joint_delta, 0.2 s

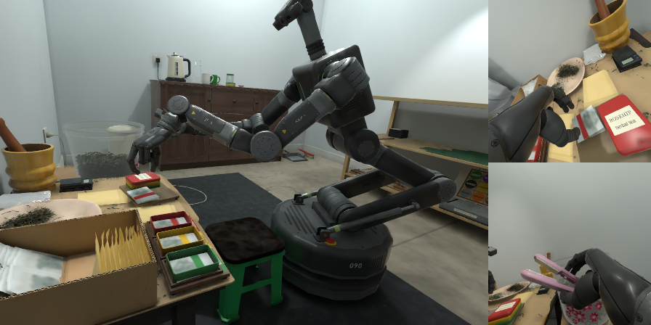R joints 59 30 -27 66 -34 31 118, 752 -178 160, 38 86 -34, 78 -10 61, 37, tips 12 19 124, 24 72 125, 6 71 125, -10 41 61, -22 40 55. L joints 71 5 -20 72 -17 -88 54, 755 222 107, 5 5 -100, -75 -66 -7, 38, tips 15 -20 124, 24 -73 125, 7 -73 125, -10 -40 66, -21 -39 59. Torso joints 21. Base. Camera 538 1031 379, -11 -95 -28, -99 9 8

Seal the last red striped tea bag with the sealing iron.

R500499501497500502498485t501505500i499499500m500499500r500500500l501500501 L498507461441517550556499t500501500i500500500m500500500r500500500l500500500 B500500500
